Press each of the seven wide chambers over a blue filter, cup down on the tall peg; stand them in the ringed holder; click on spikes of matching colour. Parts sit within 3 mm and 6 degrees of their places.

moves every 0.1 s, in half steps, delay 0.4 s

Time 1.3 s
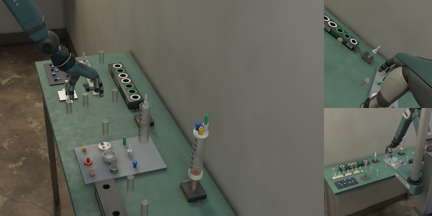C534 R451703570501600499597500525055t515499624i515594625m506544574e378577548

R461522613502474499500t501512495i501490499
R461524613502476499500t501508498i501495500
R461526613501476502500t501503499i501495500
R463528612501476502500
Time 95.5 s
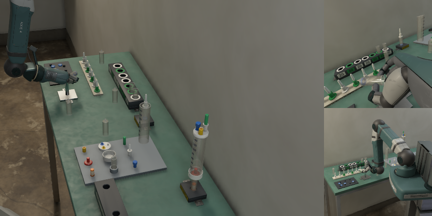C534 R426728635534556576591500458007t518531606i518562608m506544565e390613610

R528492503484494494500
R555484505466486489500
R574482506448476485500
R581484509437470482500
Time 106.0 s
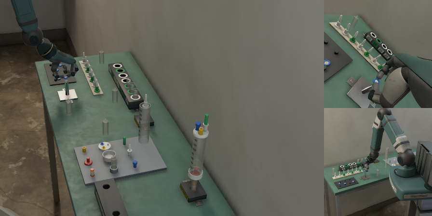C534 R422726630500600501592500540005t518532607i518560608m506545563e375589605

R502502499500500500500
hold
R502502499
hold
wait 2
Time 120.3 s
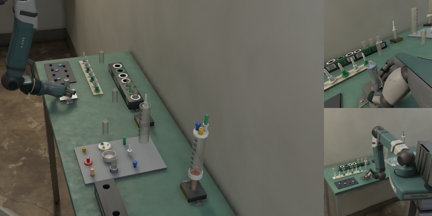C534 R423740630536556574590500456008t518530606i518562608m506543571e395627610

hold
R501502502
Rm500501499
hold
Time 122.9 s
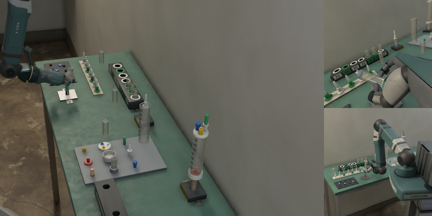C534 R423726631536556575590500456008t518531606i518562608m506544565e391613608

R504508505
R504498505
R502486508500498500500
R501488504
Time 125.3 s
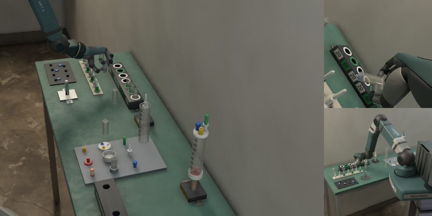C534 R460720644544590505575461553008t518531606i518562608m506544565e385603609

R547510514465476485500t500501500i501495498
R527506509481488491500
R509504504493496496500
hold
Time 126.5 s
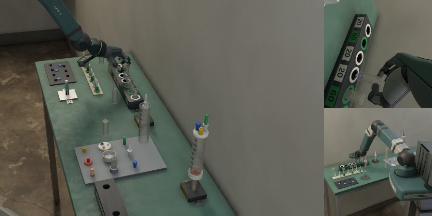C534 R482722649572565475535497594008t518530607i518562608m506544565e390615612

R501528502
R501530502
R500522500
R500510500
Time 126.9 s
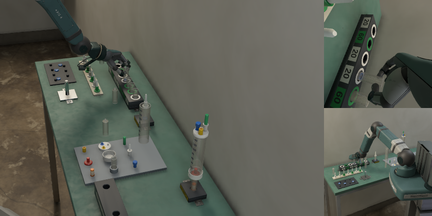C534 R482726649573564475534498594008t518530607i518562608m506544565e391618613

hold
hold
Ri500498499
Rt501500500i500499500
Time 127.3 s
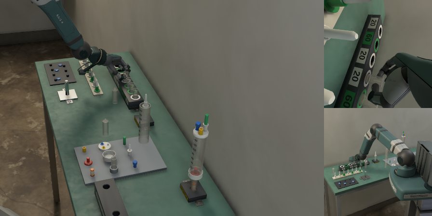C534 R482731649573564475534498594008t518530607i518562608m506544565e392622614

Rt500498500i500502500
Rt500495501i500504500
Rt499494499i500506499m500500502
Rt499497499i499505499m500499505
Ri499502500m500500506
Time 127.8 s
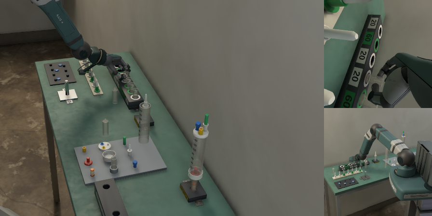C534 R482731649573564475534498594008t518530607i518562608m506544565e392622614

Rt500501500m500500506
R500490500t500501500m500500505
R500470500
R493460504502500501500t500502499i500498499
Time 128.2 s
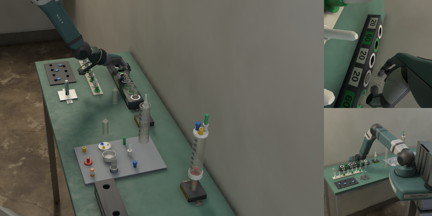C534 R482731649573564475534498594016t518525607i518567608m506544566e392622614

R478468510505500505500t500505498i501495498m500500499
R456480522511502511500t500502499i500498499m500500501
R433490535517506518500t500500501i500501501m500500501
R417496544523508525500t500498501
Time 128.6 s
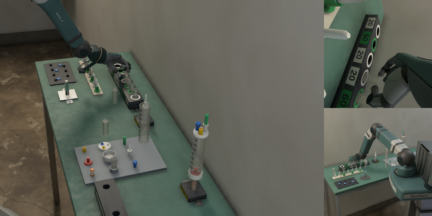C534 R482728649573564475534498594016t517525607i517568608m506544574e391619613

R407500547527512530500
R407506547528516534500
R410510548529518536500
R410512550527520538500
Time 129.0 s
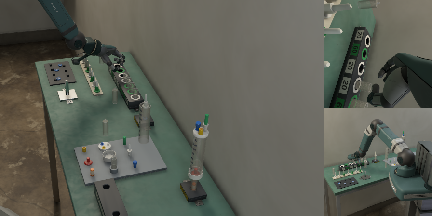C534 R473723654567571479536493593012t517528606i518566607m506543574e387611615

R410514550528522540500
R410516548525524539500
R410520548523524539500
R410522548521522538500
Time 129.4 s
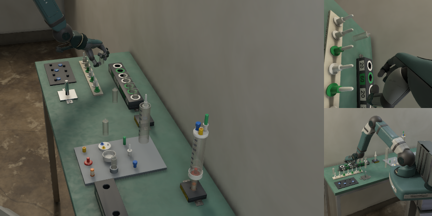C534 R453724664548587489548484586014t517527606i517567608m506544574e381605619

R411528547518522534500
R411532547515520533500
R411536547513518532500
R421536543509512525500
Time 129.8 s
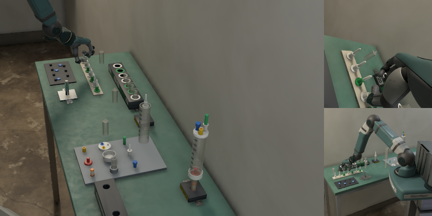C534 R433727674521598501566485574014t517527606i517567608m506544574e375602624

R437534534507508517500
R460526521503504512500
R482512511
hold
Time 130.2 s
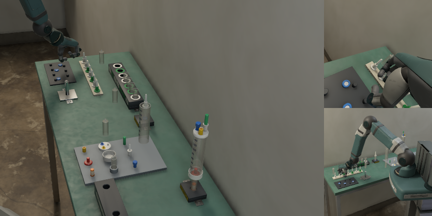C534 R414733683498599511578495562014t517527606i517567608m506544574e370603631

hold
hold
R499516504
R498530507
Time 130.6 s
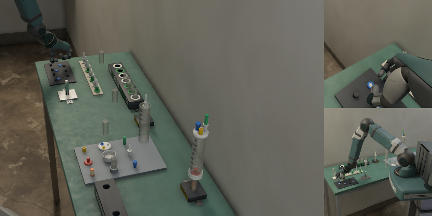C534 R405738688489598514581500559014t517527606i517567608m506544574e367606636

R499534504
R501526502
R500514500
hold
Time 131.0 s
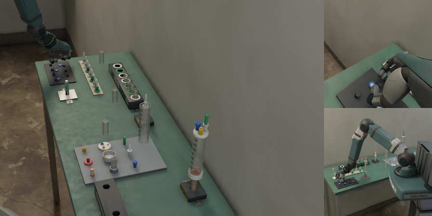C534 R405739688489598514581500559014t517527606i517567608m506544574e367607636

hold
R502502499t500505500i500495500
hold
Ri500495500
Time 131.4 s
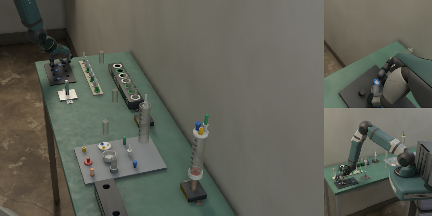C534 R404744689489598514581501559014t517527606i517567608m506544574e369611638

Ri501495500
Ri501495500
Rt501502500i501495500
Rt500499499i500499499
Rt500502498i500498498m500500498
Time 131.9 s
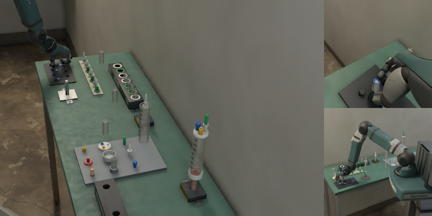C534 R404744689489598514581501559008t517531606i518563608m506544574e369611638

Rt500505497i500496496m500500497
Ri501496497m500500497
R500500500t500505498i501493497m500500497
R501484498t500503499i501495498m500500497
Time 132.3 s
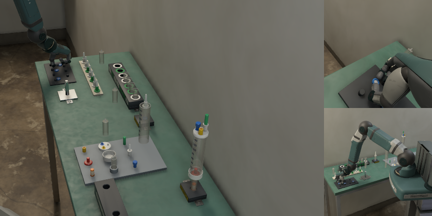C534 R404744689489598514581500559005t518531607i518559609m506544574e369611638

R504468491t500501499i501496499m500500497
R513452465500506500500m500500497
R522448436500512500500m500500497
R528452413500518500500
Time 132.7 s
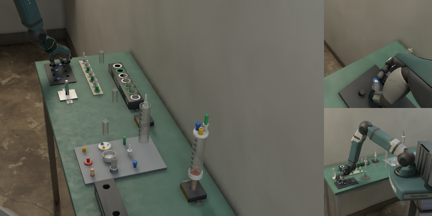C534 R404744689489598514581501559005t518532606i518560608m506544571e369611638

R530462400500520500500t499502499i500496498
R533470395500522500500i500495497
R534474391500524500500t500503498m500501498
R535480388498524501500t500504498i501494497
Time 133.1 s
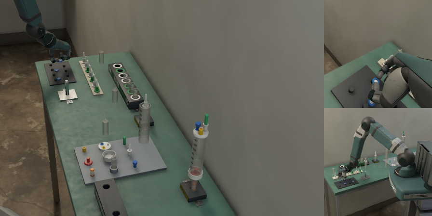C534 R406735682490598514583500556005t518532606i518560609m506544567e368602632

R537486388498524501500t500505497m500501498
R537492388498526501500i501493497m500500498
R536498390500526500500
R530504407500522500500m500500499
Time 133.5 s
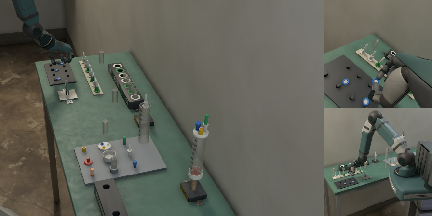C534 R413728661493598517591500542005t518532607i518560608m506544566e370593620

R524506429498518501500
R514506461
R506504484t499503498i501495497
Rt499501499i501496498m500500501
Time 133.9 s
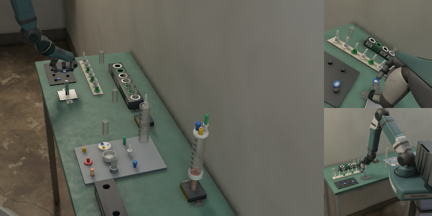C534 R419725641495598517596500527005t518532607i518560609m506545563e374589608

Rm500500502
Rm500499503
hold
R502504499499500498500
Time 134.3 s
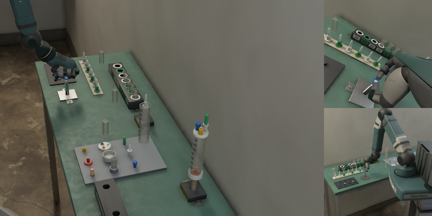C534 R422726629497598517599500517005t518532607i518560609m506545563e377589604

R502510499499498496500
R502512499499498496500
R502514499
R502512499499500498500i500498499
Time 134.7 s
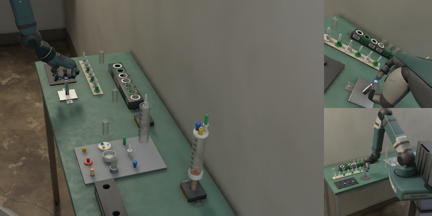C534 R422726629497599517599500517005t518532607i518560609m506544565e377589603

Rt501500500i500499500
Rt500498500i500502500
Rt500495500i500505500
Rt499493500i499509499m500500502
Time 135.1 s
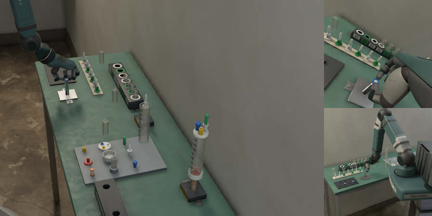C534 R423727629498599517598498518005t518532607i518560609m506544566e378591604

Rt499495500m500500505
Rt499498500m500500506
Ri500501500m500500505
Rm500500504
